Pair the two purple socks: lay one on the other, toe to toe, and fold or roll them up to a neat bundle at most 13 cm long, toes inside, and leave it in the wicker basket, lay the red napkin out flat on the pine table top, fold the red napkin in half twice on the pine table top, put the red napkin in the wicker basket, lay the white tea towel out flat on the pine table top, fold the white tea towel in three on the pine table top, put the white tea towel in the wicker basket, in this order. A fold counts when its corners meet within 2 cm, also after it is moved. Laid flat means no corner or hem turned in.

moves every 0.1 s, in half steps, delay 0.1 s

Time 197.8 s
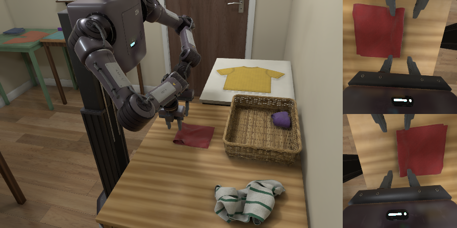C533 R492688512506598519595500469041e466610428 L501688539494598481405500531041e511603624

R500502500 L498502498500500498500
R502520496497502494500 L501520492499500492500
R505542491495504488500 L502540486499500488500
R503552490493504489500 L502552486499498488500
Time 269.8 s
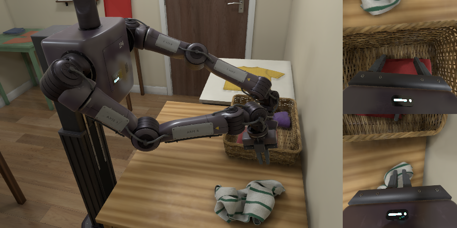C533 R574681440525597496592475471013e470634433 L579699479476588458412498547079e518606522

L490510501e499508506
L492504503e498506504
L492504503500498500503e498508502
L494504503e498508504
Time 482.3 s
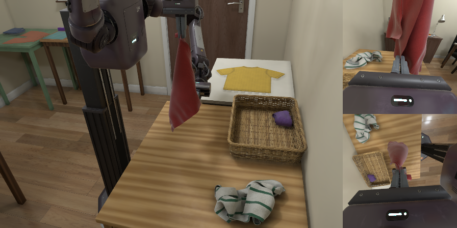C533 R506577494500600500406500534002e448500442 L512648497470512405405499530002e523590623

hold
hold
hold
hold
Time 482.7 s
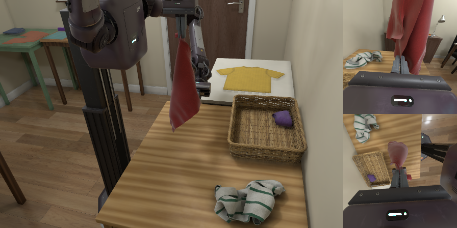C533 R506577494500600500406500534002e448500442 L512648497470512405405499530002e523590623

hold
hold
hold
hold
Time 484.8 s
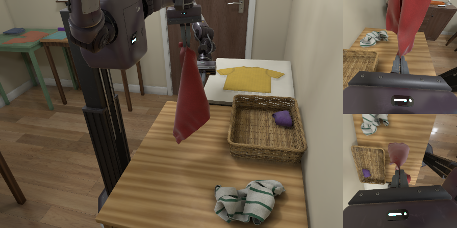C533 R510584487503600498400503507002e450503439 L524642520478553418404503528002e515568640

R520540478498474496500 L536472540535498486500
R522544478498476496500 L538472536537498486500
R522548476498476496500 L538472532537498486500
R523550473498476496500 L537472524537498486500
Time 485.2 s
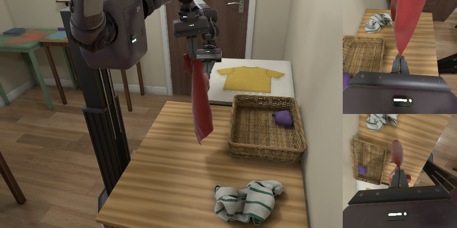C533 R515594482505600497401504487002e454506437 L532636530486575435404506527002e514560641

R525552473498476496500 L538474518537498486500
R528556475498476496500 L537472512537498486500
R529560473498476498500e537530492 L535472506537498486500
R529564473498476498500e541540486 L534474500537498484500e542444423
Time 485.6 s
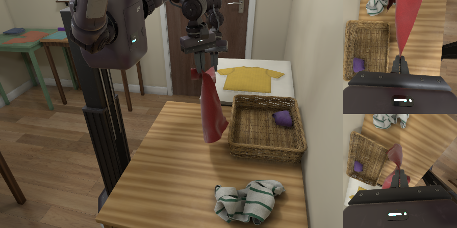C533 R521606477507600496405506469002e460510436 L541630535495590458404508528002e520552634

R529566473498476496500 L533476492535498484500
R529564475498476496500 L531478487535498486500
R528560477498478496500 L526480483531498489500
R520546484500484496500 L519484486523498490500e516462424
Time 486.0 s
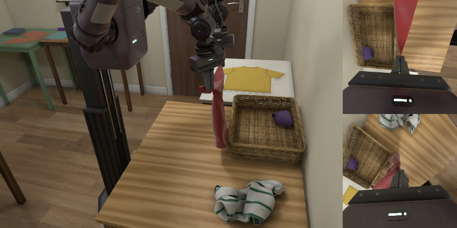C533 R529621471509599496413506452002e468517434 L549625534506598483405511529002e528540616

R511528491500490498500 L511488493515498492500e506470447
R504512496 L504492498e501482472
R500502502500498498500 Le501496490
hold
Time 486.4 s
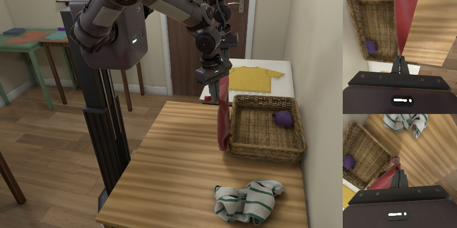C533 R532628468511599496417507445002e471521433 L553623532511599496405512529002e530534604

hold
L498500500
hold
hold
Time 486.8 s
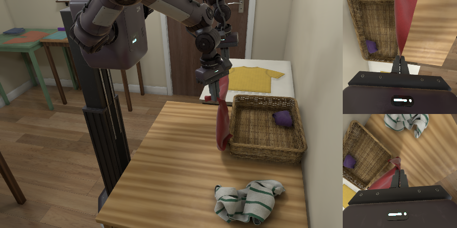C533 R533628469512599496417508444002e471521433 L553623532511599496405512529002e530534604

hold
hold
hold
hold
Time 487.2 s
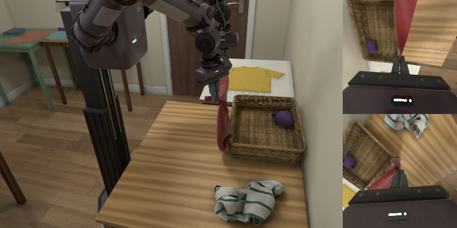C533 R532628468512599496417508444002e471521433 L553623532511599496405512529002e530534605

R498498500
hold
hold
hold
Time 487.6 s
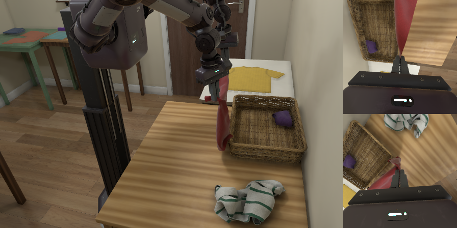C533 R533628468512599496417508444002e471521433 L553623532511599496405512529002e530534605

hold
hold
hold
hold
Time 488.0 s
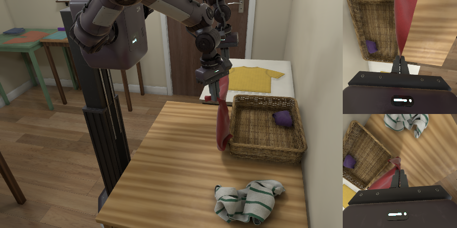C533 R533628468512599496417508444002e471521433 L553623532511599496405512529002e530534605

hold
hold
hold
hold
R488506503500500502500 L490506503502500502500
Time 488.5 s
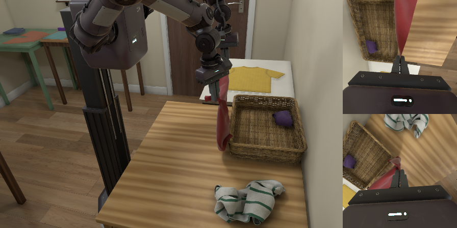C533 R533628468512599496417508444002e471521433 L553623532511599496405512529002e530534605

R481514506501500506500e509518493 L481514506502500504500
R475520507501500506500e510530485 L473520509502500504500
R471522507503498506500 L471522509501500506500
R467524510503498508500 L467524510501500508500
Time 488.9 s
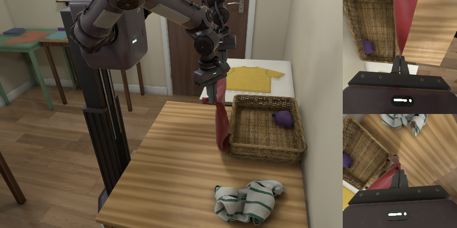C533 R529631469508600497417505445002e472524431 L550626533509600497405509529002e530535605

R463526512503500508500 L463526512503500508500
R461530514503500508500 L461532512503500508500
R459536512503500508500 L459536512503500508500
R455544513 L455544515
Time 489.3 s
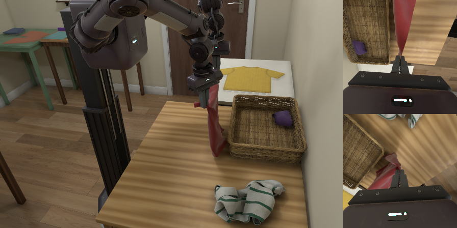C533 R522637472503600499417502444002e473527430 L542632535503600499405503530002e532538605

R453550515500500502500e514546482 L451552515500500502500
R451556515500500502500e516552482 L447560516
R449560515 L445566516
R447562516 L446568518e509530493
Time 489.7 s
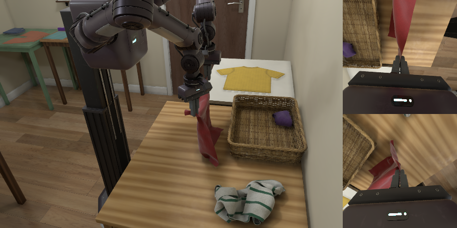C533 R512648475500600500417500444002e476535427 L532644538500600500405500530002e533544606

R447562516e515562488 L446566518
R449562515e508582477 L444566518
R449564515e508574485 L443566516
R449564515e512558499 L445566516
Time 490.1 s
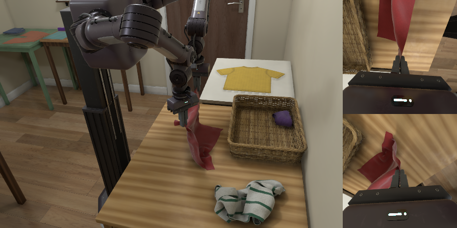C533 R501663478499600500417499444002e478548424 L520659542500600500405500530002e536552604

R449562515e508562499 L446566518
R450558517e499570494 L446564518e505562491
R449554515 L445560516e500572504
R451552515 L446558518e493576507
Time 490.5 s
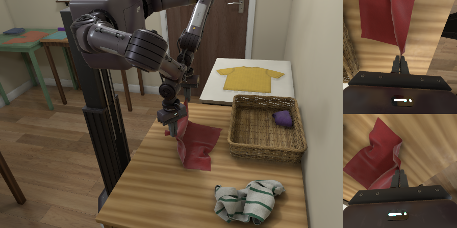C533 R490677482499600500417499444002e480563423 L508674546500600500405500530002e537564601

R453548515e498552504 L448554518e489572511
R453546515e488560497 L448552518e488562505
R453544515e490554501 L447550516e483562508
R455544513 L449550515e479562512
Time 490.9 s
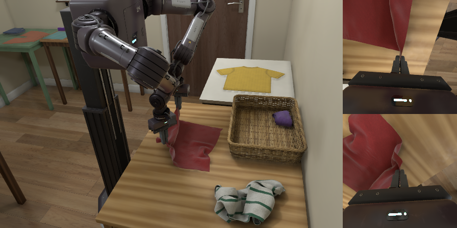C533 R480688485499600500417499444002e479575424 L497687550500600500405500530002e535580602

R457540513 L453546515e476558517
R461536512 L459540514e474550521
R467530512 L467532512e481536512
R473524509 L473526509e488524501
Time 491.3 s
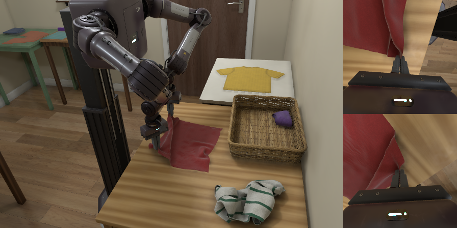C533 R471697488500600500417500444002e479584426 L486697553500600500405500530002e530593605

R479520506 L476520505
R485514506 L484512504
R488508503 L490508503e491512509
L492504503e491510511
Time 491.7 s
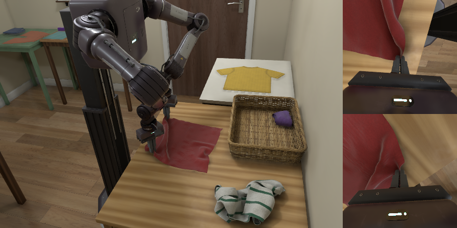C533 R466702489500600500417500444002e478589427 L482702554500600500405500530002e528597605

hold
R498500500
hold
R498500500500500500528 L498500500500500502528
hold
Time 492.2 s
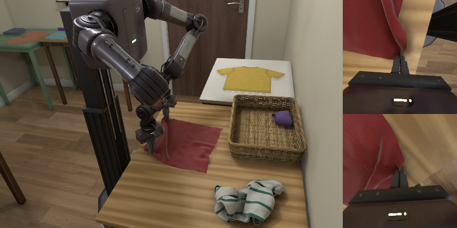C533 R465702489500600500417500444002e478589428 L481702554500600500405501530002e527598607

hold
hold
hold
hold
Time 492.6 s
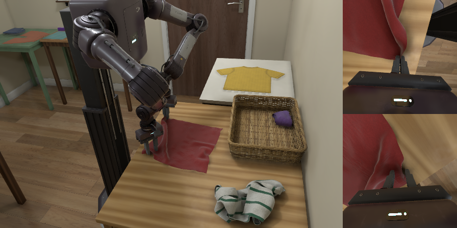C533 R465702489500600500417500444030e478589428 L481702554500600500405500530003e527598607

hold
hold
R498498498 L498500500
R491498493 L488498503
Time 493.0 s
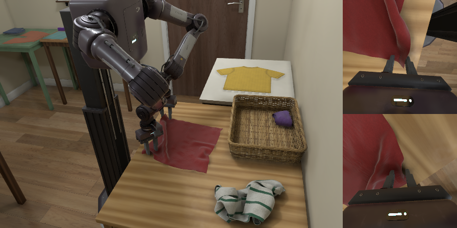C533 R465702489500600500417500444030e478589428 L481702555500600500405500530030e527598607

R482498484 L479496506
R478500478 L473498509
R477502476 L473502509
R480506478 L479508506
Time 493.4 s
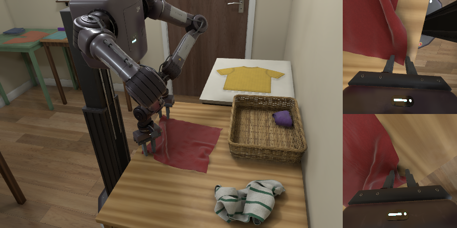C533 R462702486499600500417500444030e476588425 L477702556499600500405500530030e526600607

R482510484 L484512504e488514505
R487512487 L490512503e487514511
R491508491 L494508503e489510513
R491496493 L498494502
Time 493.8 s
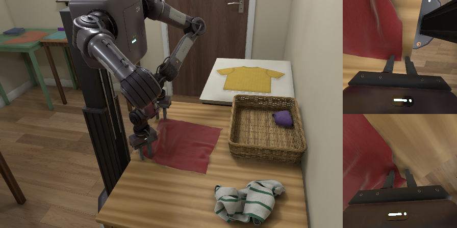C533 R459704483500600500417500444030e473587422 L474704557500600500405500530030e524603608

R491482493 L498480502
R497464494e480482480 L506464497
R508452495500500500506e467480469 L515452494500500498506
R519450492e458482468 L533450484
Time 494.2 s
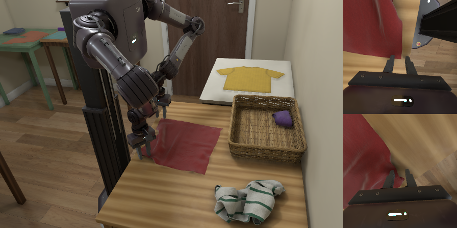C533 R458700481500600500417500444030e470585419 L474700557500600500405500530030e523602610

R531454487500500500511e467478475 L552454476500500500511
R540462482e486470485 L567462471
R550468481498500500509e501468490 L577468466502502500511
R558478480e506474495 L581478463
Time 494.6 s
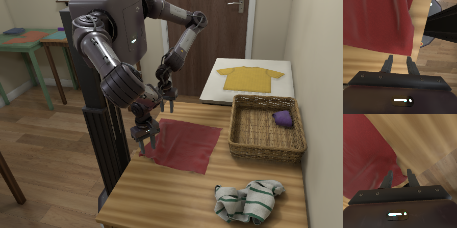C533 R465690478500600500417500444041e464579414 L485690552500600499405500530041e527595610

R562488477e508476497 L581488463500504500500
R562494477 L579494463500506500500
R558498480 L573496466500506500500
R545498485 L554498474500506500500
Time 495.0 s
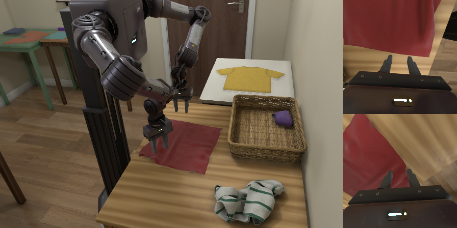C533 R478687473499600500417499444042e465574413 L504687543500600500406500533042e531590606

R527498491500504498500 L533500484
R512500497500520498500 L513500493
R502500502500542500500
R498498502500568500500
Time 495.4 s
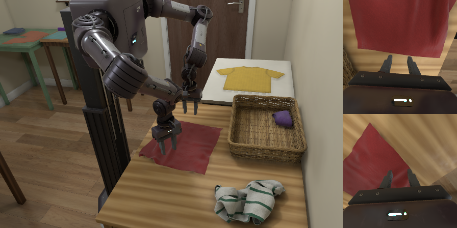C533 R486687470500600500413500450042e466573413 L512687539499600500406499535042e532588604

R498498500500588500500
R498500500500596500500
R498500500500596500500e490512497
R498500502500598500500
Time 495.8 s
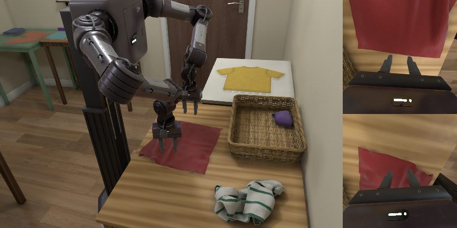C533 R485687471499600500400499509042e462577412 L512687539500600500406500535042e532588604

R498498502500598500500
R498498500500596500500
R498500500500598498500
R498500502498598500500
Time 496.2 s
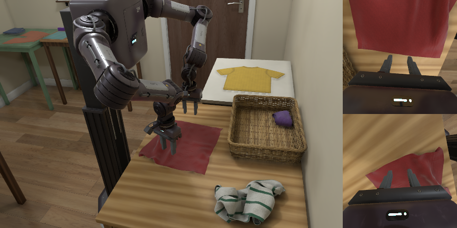C533 R485687471499600501433499574042e459580411 L512687539500600500406500535042e532588604

R500498502498596500500e498510502
R500498502500596500500
R498500502500598500500
R498500500500598500500
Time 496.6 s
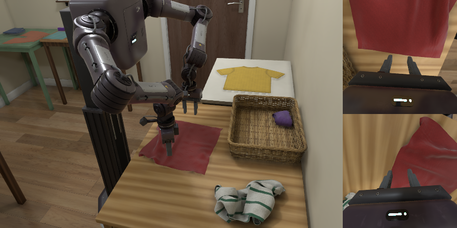C533 R486687471500600500501500600042e456583411 L512687539500600500406500535042e532588604

R498498500500598500500
R498498500500598500500e494508501
R498500502498596500500
R500500502498596500500 L500498502
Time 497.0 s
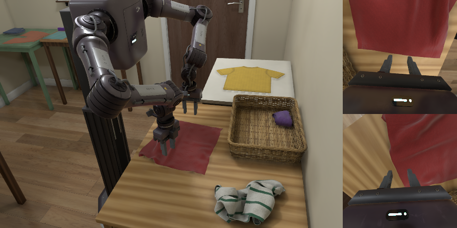C533 R485687470500600501569500572042e454585411 L512687539500600500406500535042e532588604

R498498502500598500500
R498498500500598498500
R498498500500594500500e494508501
R498500502500576500500
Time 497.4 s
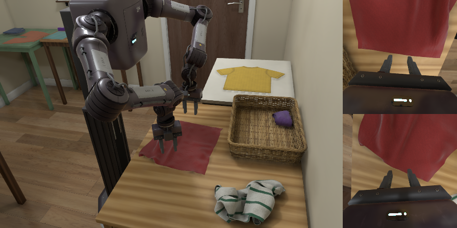C533 R486687471500600500600500507042e451588411 L512687539500600500406500535042e532588604

R498500502500554500500
R498498502500530500500
hold
hold
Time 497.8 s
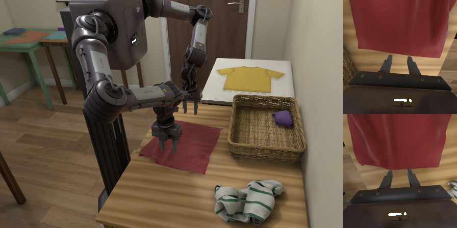C533 R485687471500600500593500464042e450590411 L512687539500600500406500535042e532588604

hold
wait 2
R500500502 L498500504
hold
R498498502
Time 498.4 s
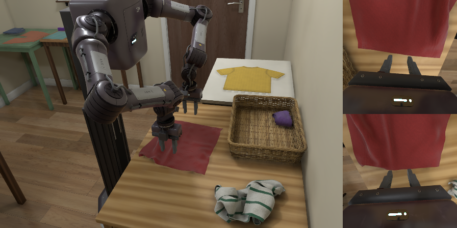C533 R486687471500600500593500464042e450590411 L512687539500600500406500535042e532588604

hold
hold
R496516500 L498516502
R492534499 L496534502
R488546499500502500500 L494544503498502498500
